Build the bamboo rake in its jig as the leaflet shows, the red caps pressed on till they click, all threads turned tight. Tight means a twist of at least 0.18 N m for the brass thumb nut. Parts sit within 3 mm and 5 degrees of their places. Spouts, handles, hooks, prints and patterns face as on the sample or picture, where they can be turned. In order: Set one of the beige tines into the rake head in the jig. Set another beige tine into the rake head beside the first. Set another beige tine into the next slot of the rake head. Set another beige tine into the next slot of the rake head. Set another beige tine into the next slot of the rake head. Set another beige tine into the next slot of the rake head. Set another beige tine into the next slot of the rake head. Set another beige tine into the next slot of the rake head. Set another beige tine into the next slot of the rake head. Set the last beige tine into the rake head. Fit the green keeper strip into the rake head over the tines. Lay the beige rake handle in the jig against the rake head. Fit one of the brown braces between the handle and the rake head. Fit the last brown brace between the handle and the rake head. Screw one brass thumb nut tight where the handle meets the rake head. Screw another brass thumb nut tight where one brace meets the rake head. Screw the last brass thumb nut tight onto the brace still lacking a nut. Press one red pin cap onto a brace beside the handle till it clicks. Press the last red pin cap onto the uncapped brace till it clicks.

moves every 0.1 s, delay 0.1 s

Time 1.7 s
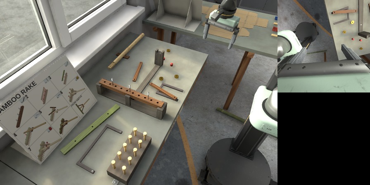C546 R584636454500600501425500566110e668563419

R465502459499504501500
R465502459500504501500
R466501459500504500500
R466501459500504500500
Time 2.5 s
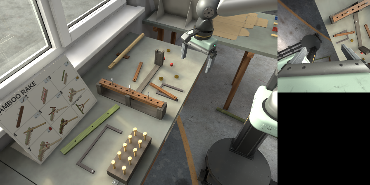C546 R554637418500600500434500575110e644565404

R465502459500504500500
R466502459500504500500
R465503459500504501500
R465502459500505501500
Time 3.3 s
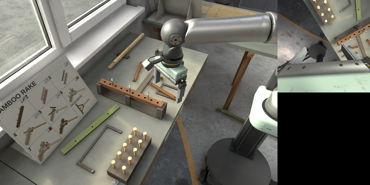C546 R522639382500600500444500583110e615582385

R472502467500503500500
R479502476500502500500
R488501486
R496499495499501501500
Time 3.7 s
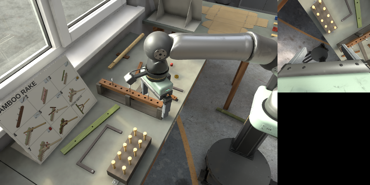C546 R512640369501600501448500585110e601596380

R499499499
hold
R500501500500500500460
R500505501500502500460
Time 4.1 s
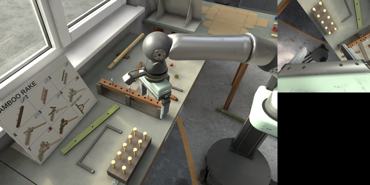C546 R511640368500600500449500586110e599597380

R499511502500505500460
R498519504500510500460
R497526505500514500461e501503492
R496531506500515500500
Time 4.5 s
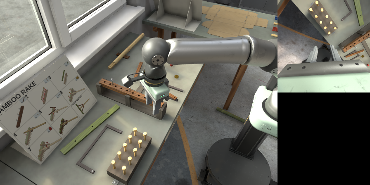C546 R510646369500600500459500591029e600597380

R496533506500516500500
R496532507500517500500
R497532506500517500500
R497533506500517500500
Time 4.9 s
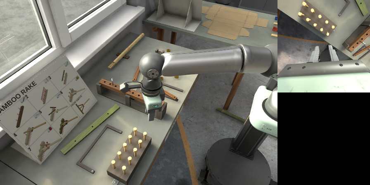C546 R509660372500600500483500598029e599599377

R496533506500516500500
R496533505500516500500
R496534506501517500500
R496531506500516500500
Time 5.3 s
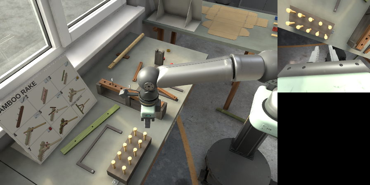C546 R507675375500600500508500600029e597603375

R497530505500515500500
R498525505500513501500
R498519503500509501500
R498510502500505500500
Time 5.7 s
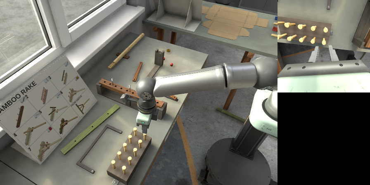C546 R506688377500600500529500596029e594608373

hold
hold
hold
hold
R500510500
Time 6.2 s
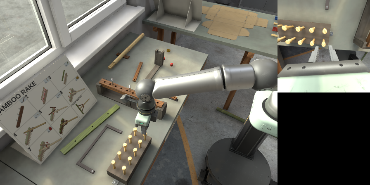C546 R505689377500600500532500595029e593609373

R500520500500501500500e497509494
R500523500
R500519499
R500511500
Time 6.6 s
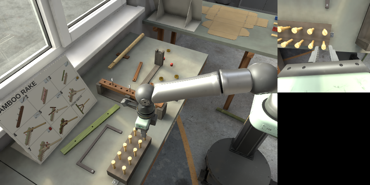C546 R506696377500600500533500594029e592612371

hold
R500500500
R500500500500500500471
hold
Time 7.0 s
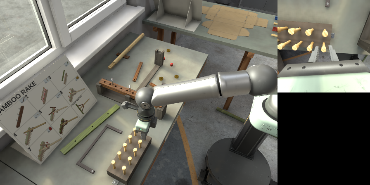C546 R505699377500600500533500594029e592613371

hold
hold
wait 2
R500489500
R500477500
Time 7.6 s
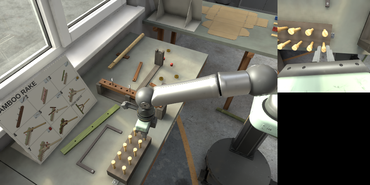C546 R506699377500600500533500594014e592613371

R501467503
R502464508
R507469523
R512480538
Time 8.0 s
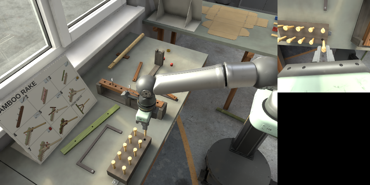C546 R506684380500600500533500594014e594608373

R515486545
R515489547
R515490547e507486514
R515491547
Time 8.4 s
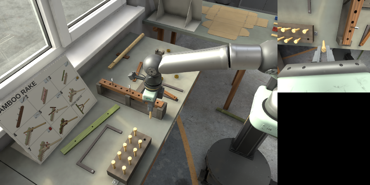C546 R513678400500600500533500594014e598598380

R516495544
R516499541
R514503532501500499500
R510504521
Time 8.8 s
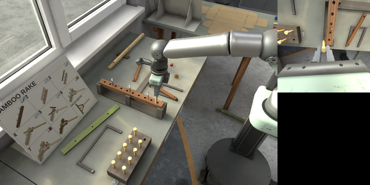C546 R520676419500600500533500594014e601593387

R505504510
hold
hold
hold
R500506500
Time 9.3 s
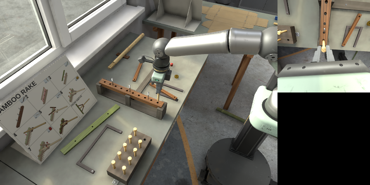C546 R522678423501600501533499594014e601592389

R499513500
R499517500
R500520500
R500527500
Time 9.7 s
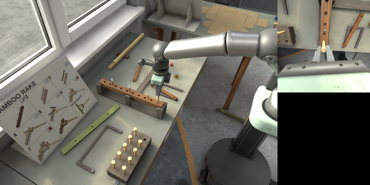C546 R522682423501600501533499594014e600593388

R500532500
R500528500
R500520500500499501511
R500511499
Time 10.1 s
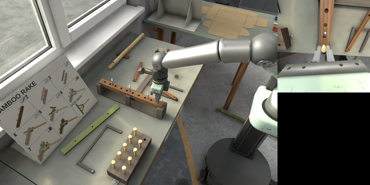C546 R522694423501600501533499594014e596598388

R500503500500500500500
R500500500
hold
hold
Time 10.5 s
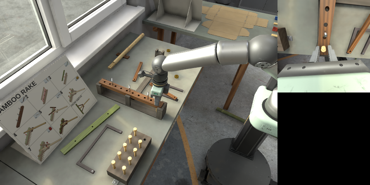C546 R522698422500600501532499595025e595599388

hold
R500489499500501500500
R499478496500502500504e506494496
R493478482500502500500e506497490
R487485467500503500500e503503485
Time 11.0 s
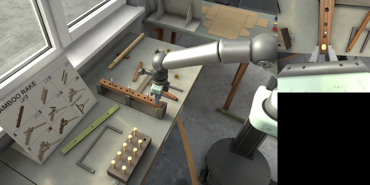C546 R522693422500600501534499594029e597597387

R484493458500504500500
R482499454500504500500
R481502452500504500500
R482502452499504500500
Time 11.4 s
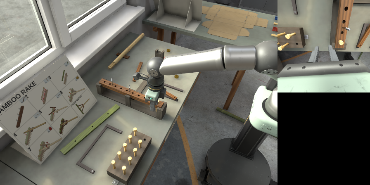C546 R515689405500600501539499592029e596600380

R482501453499504500500
R482501453500504501500
R482502454500504501500
R483501457500503500500
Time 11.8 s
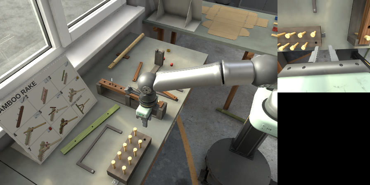C546 R507689384500600500544499590029e594608374

R487501466499502500500
R492501477499502500500
R496500489
hold
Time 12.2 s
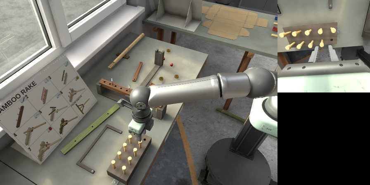C546 R501690369500600500548500588029e590617371

hold
hold
R499510500
R500519500e499508494
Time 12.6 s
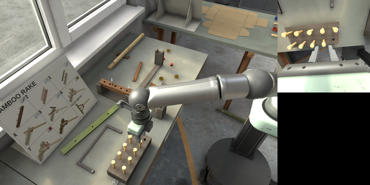C546 R500690368500600500548500588029e590617371

R500521501
R500517500
R500511500500500501500
hold
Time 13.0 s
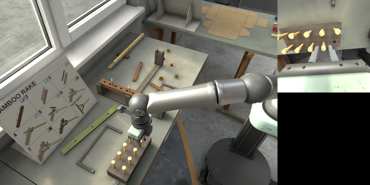C546 R500698368500600500548500588029e589621369

R500499500
R499500501500500500471
hold
hold
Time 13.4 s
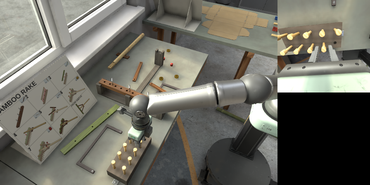C546 R500699368500600500548500588024e589621369

hold
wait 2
R500489500
R500476500
R501466504
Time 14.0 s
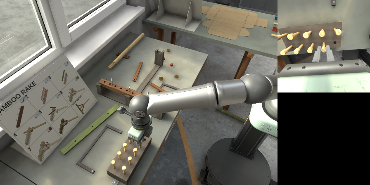C546 R500697368500600500548500588014e589620369

R502464509
R505471524
R508482540
R509489549
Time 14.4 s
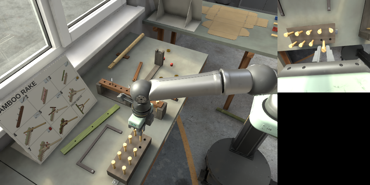C546 R501683373499600500548500588014e591613372

R509491550
R509492549e503487514
R509492550
R509492549
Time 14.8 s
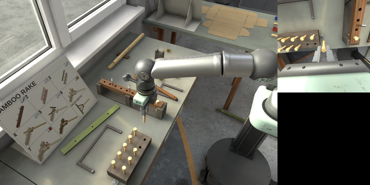C546 R505679395499600500548501588014e594604379

R509493549
R510497546
R512501543
R512504533
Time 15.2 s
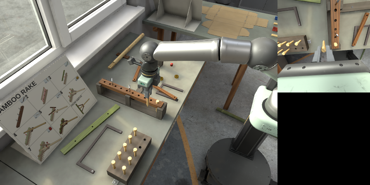C546 R510676416500600500548501588014e594600388

R509505522
R505504510501500500500
hold
hold
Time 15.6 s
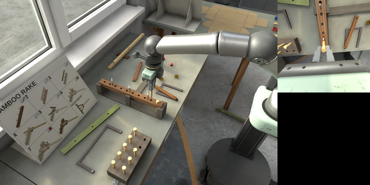C546 R514678427500600500548500588014e595598392

hold
R499506500
R499513500
R500518500
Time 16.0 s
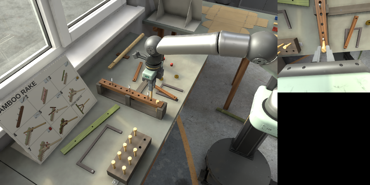C546 R514679427499600500548500588014e594598391

R500520500
R500527500e493511496
R500532500
R500528500
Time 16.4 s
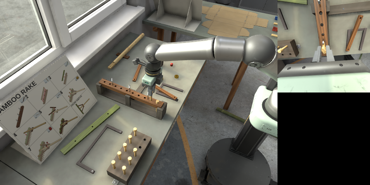C546 R514688427500600500548500588014e592601391

R500520501500500501511
R500511500
hold
hold
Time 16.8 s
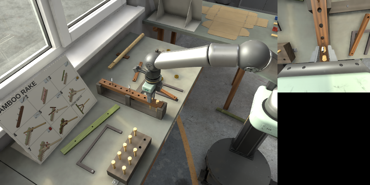C546 R514698427499600500548500588025e590605390

hold
R500500500
hold
hold
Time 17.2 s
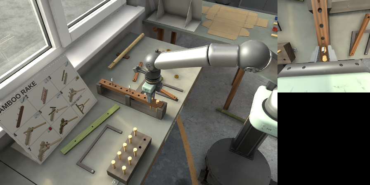C546 R514698427499600500548500588025e590605390

hold
hold
hold
R500488499
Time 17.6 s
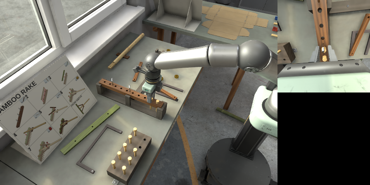C546 R514698427499600500548500588025e590605390

R499477495500500500505
R495478479
R491486462500500499500
R489494452
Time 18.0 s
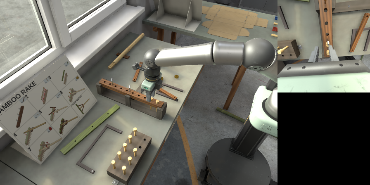C546 R512690420499600500548500588030e592602389

R489500449
R488502448e499513477
R487502449
R481502453
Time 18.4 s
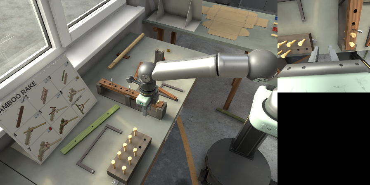C546 R507689398500600501548500588030e592606380

R476502460
R475501475
R479500489
R487500497
